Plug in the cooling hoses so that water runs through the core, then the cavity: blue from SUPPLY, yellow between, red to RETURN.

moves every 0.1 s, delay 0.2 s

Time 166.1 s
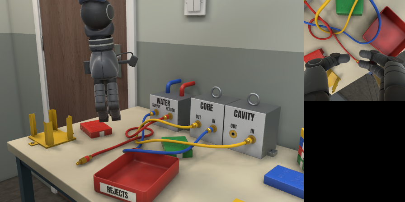C516 R470562435508600504512503401022t500477658i515521660m485522660e534417377

R478517492498474502500
R480522492498477502500
R481525493498480502500
R484524494498483502500
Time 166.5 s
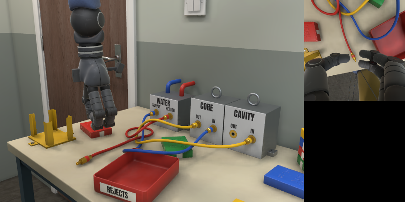C516 R462566432504600503546501411022t500477658i515521660m485522660e533420382

R487520495499487502500e500516514
R491514496500492501500e500511509
R494508497500496500500
R497503499
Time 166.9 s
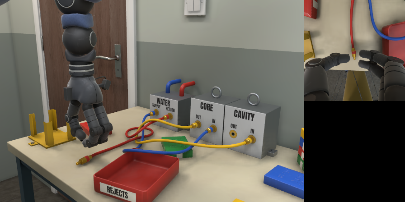C516 R455577429500600500570500429022t500477658i515521660m485522660e532428391

hold
R499499500500500500500
hold
hold
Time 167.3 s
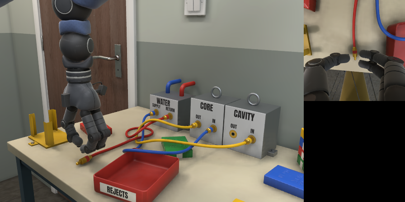C516 R453580429500600500574500433022t500477658i515521660m485522660e532430393

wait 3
R501503500t500498500i500502500m500502500
R502507501
R503513503
R503518503
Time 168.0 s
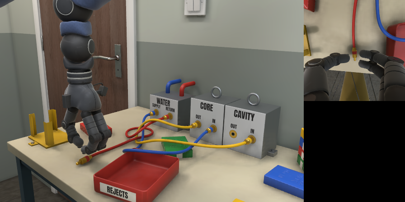C516 R454582429500600500574500433024t500476659i515522660m485523660e532430393

R502517502
R500513500
R499508500
R499505500e501505502
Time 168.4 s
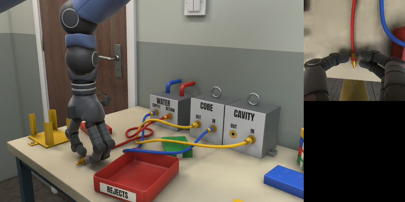C516 R456589430500600500574500433026t500475659i515523660m485524660e534437396

R499503500e501502501
Rm500500501
Ri500501501
hold
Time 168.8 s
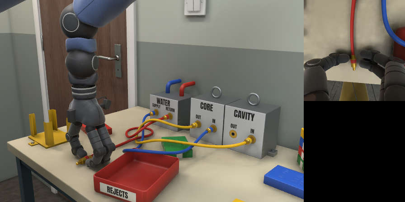C516 R456591430500600500574500433026t500475658i515523659m485524659e534438398

Rt500504501i500497501m500497501
Rt500505501i500496501m500496501
R498502500i500496501m500496501
Rt500503501i500496501m500496501
Rt500502500i500495500m500496500
Rt500503500i500495500m500496500
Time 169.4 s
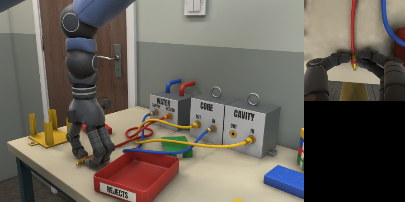C516 R456591430500600500574500433018t500480658i515520660m485520659e533438398

Rt500499500i500495500m500499500
Rt500498501i500496501m500501501
Ri500496501
Ri500496501
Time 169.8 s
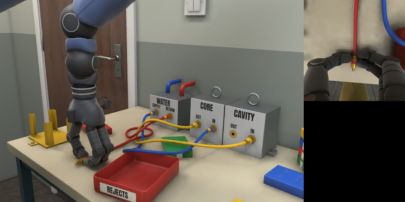C516 R456591430500600500574500433012t500482658i515515659m485517659e533438398

Ri500496501
Ri500496501
Ri500495501
hold
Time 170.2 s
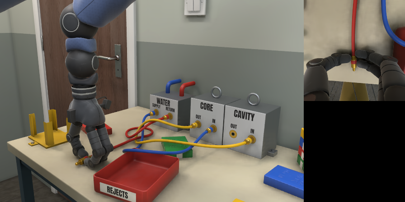C516 R456591430500600500574500433011t500480658i515510660m485517659e533438398

Ri500495500
Rt500505498i500497498m500497499
Rt500515493i500490494m500489495
Rt500524486i500483489m500482491
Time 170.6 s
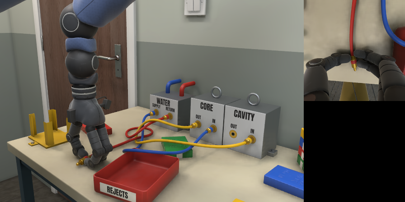C516 R456591430500600500574500433010t500479658i515507660m485517660e533438398

Rt500525484i500481487m500480489
R498499499i500480487m500480489
R498495499
R499485499t500522485i500481488m500480490
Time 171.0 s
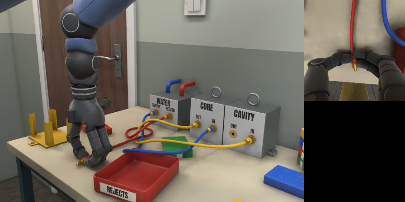C516 R456591430500600500574500433006t500483657i515506659m485517659e533438398

R501475497500501500500t500519488i500483490m500482492
R506469487500506500500t500517490i500485492m500484493
R513467475500512500500t500519489i500484491m500483492e515476459
R520466469500518500500t500521487i500482489m500481490e519476448
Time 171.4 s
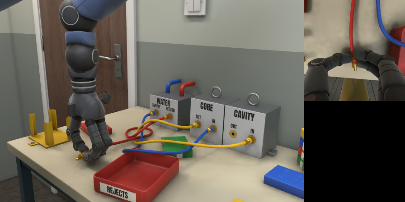C516 R456585429500600500574500432005t500484658i515506659m485516659e534434394

R524468467499522500500t500524484i500480487m500479488e521480443
R526474472499525500500t500525483i500479486m500478487e520487445
R526479479499527500500e518492449
R526484485499528500500e515496455
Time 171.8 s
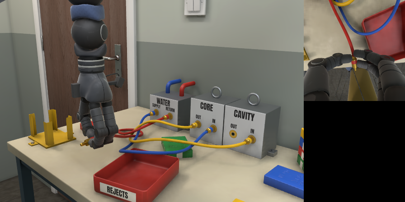C516 R464571417500600501554501416005t500484658i515506660m485516660e541423372

R525487490500528499500e515502460
R524488491500528499500e522518462
R525489490499528500500e522520461
R525489489499527500500
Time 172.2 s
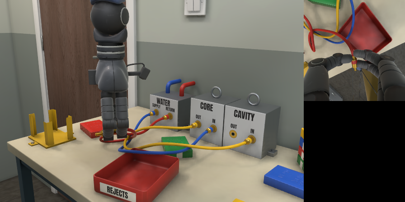C516 R476564409499600501514501401005t500484658i515506660m485516660e549421352

R524488490500527499500
R523488491500527499500
R524489490499528499500e506504466
R525490492500528499500e504504469
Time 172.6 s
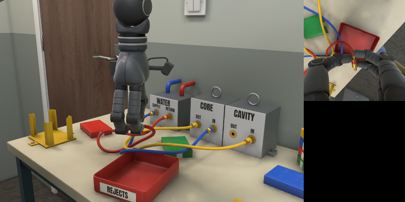C516 R488559405499600501472500404005t500484658i515506660m485516660e556427334

R524491496500528499500e505507472
R524494501500528500500t500522485i500481488m500480489e504508480
R524497505499527499500t500519488i500484490m500482491
R523500511500527499500t500522486i500482489m500481490
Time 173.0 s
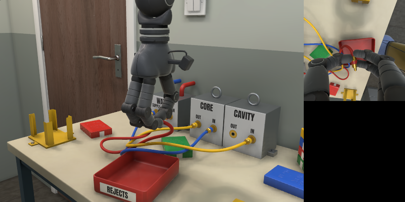C516 R499555402499600501434500425005t500484658i515506660m485516660e558429320

R522502515500528499500t500524484i500480487m500479488
R523503517500528499500t500525483i500479486m500477487e503507504
R523504519500527499500e502505506
R523504520500527499500e504508507
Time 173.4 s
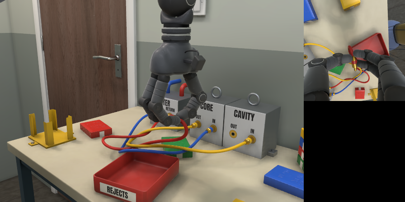C516 R511555406499600500408499460005t500484658i515506660m485516660e560432318

R523504520501528499500e504508507
R523505519501528499500e503507507
R523505519501527500500e502508509
R522505519500527499500
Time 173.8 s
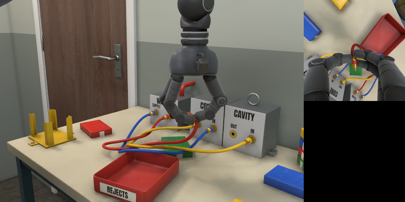C516 R520558414500600499400500496005t500484658i515506660m485516660e561434322

R523507520500527498500
R522513521500525498500
R522519521499522497500e502511525
R519524520499518495500e500511531
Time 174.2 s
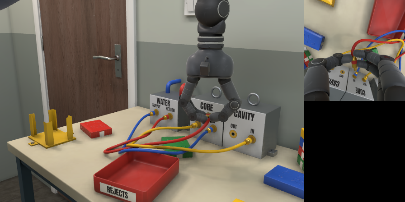C516 R533561424500600499410501544005t500484658i515506660m485516660e561437328

R515526518498513494500e499511533
R512525514498509495500e498511531
R509521511498506495500
R505514507499503496500
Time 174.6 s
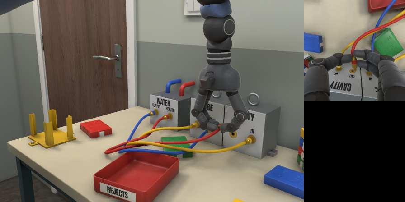C516 R542572433505600495426507567005t500484658i515506660m485516660e561441342

R502507504500501498500
R500502501t500524484i500480487m500479488
Rt500521486i500482489m500481490
Rt500518489i500484491m500483492
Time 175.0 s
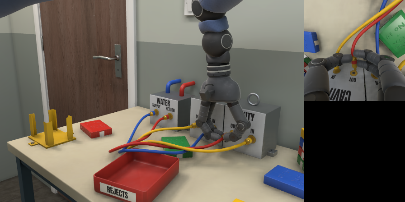C516 R546580436509599492431512572005t500484658i515506660m485516660e560444350

hold
Rt500519488m500483491
hold
hold
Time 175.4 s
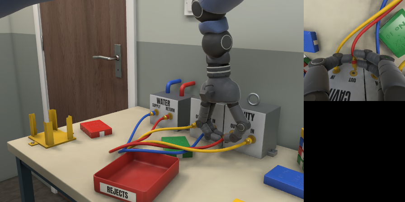C516 R546580436510599493431512571005t500483659i515506660m485516661e560444350

hold
R499499500500503499500
R500499501500506498500
R501499501500506498500
R500498501501505498500
R499498500
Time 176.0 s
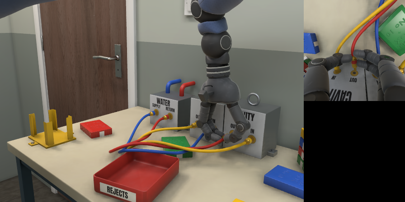C516 R546580436511599492434513574005t500483659i515506660m485516661e560444351

hold
hold
R499498500
hold
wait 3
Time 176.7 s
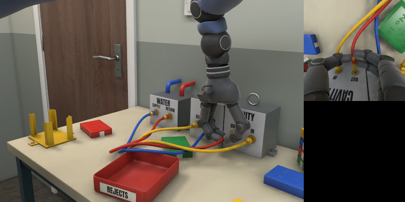C516 R547580437512599492438513577005t500483659i515506660m485516661e560445351

R499499501498500498500
R500499501496500496500
R500499503495500495500
R501499503495501495500
R502499504497500497500
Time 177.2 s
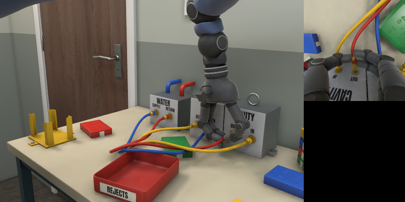C516 R547580437515598489439518577005t500483659i515506660m485516661e559444355

R503499504499498499500t500520487i500483489m500482490
R502499504499497500500
R501499503499496500500t500519488i500484490m500483491
R500499503499496500500t500521486i500482489m500481490
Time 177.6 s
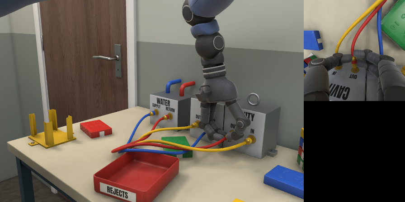C516 R549580439519597485438523575005t500483659i515506660m485516661e557443361

R499499504498495500500t500524484i500480487m500480488e496499509
R499499505498495500500t500526481i500478485m500478486e496498508
R500499506499495500500
R503499508499496500500m500479487
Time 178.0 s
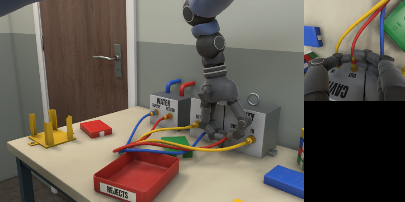C516 R549580439519597485433524571004t500483659i515505660m485514660e556442362

R505499509
R506498511
R506498512
R506499510
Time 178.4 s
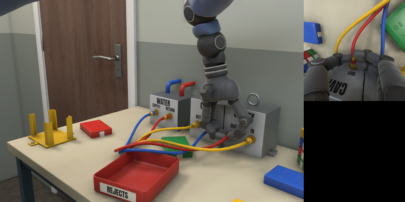C516 R550580440519597485431524568004t500483659i515505660m485513659e555442363

hold
hold
R501498504
R498498500
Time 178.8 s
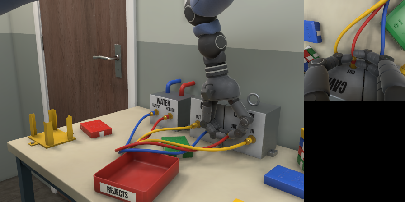C516 R551580441519597486431523568003t500483659i515506661m485513660e555443363

R497498499
hold
hold
Rt500523484i500482487m500483489
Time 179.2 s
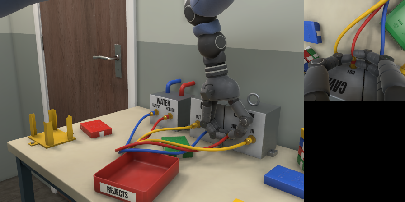C516 R550580441519597486431523569003t500483659i515505661m485513660e556443362

Rt500509494i500499495m500497496
R496494499t500490500i500517499m500514500
R495489497t500482500i500523499m500520500
R493480495t500480501i500524499m500521501e497489496
R490473493500499500500t500489500i500515500m500518501e497485490
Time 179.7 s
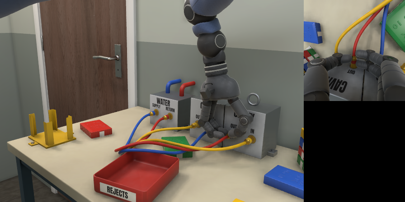C516 R550579441519597485431524568008t500483658i515512660m485515659e555442362

R488466493503499500500t500497500i500506500m500507500e500484480
R488460495506500500500m500500501e502483471
R487455498509500501500m500496500e503484465
R487454501511499502500e504487459
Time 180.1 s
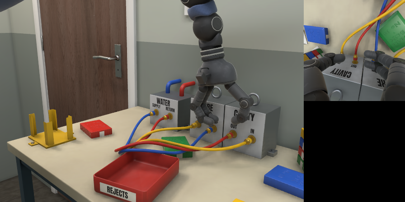C516 R546566438519598489430521568048t500465659i515533659m485537660e555435356

R488456502512499502500m500498500e504491459
R489462502511500501500e504495464
R490469503509500501500e503497471
R492476503507499501500
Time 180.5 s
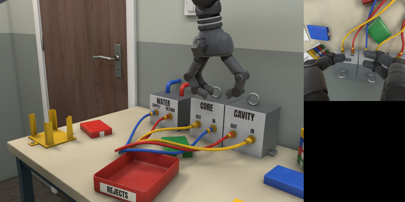C516 R541547439517598506429508570046t500465659i515533659m485533660e556428339

R495483502504499501500
R497490500502500501500
R498494500
R498497500501500500500
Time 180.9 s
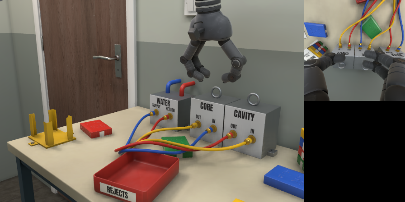C516 R538538440516598515429501570046t500465659i515533659m485533660e556426329

hold
hold
hold
hold
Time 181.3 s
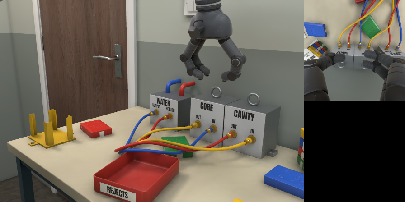C516 R538537440516597516429500570046t500465659i515533659m485533660e556427328

hold
hold
hold
hold
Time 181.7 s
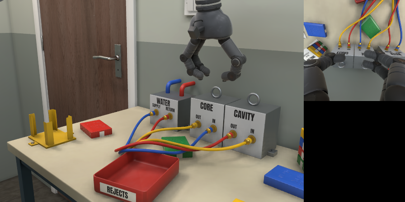C516 R538537440516597516429500570046t500465659i515533659m485533660e556427328

hold
hold
hold
hold
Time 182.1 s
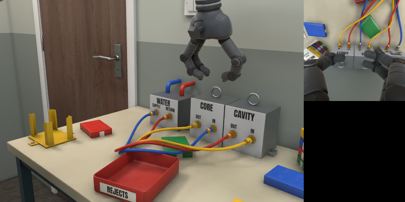C516 R538537440516597516429500570046t500465659i515533659m485533660e556427328

done
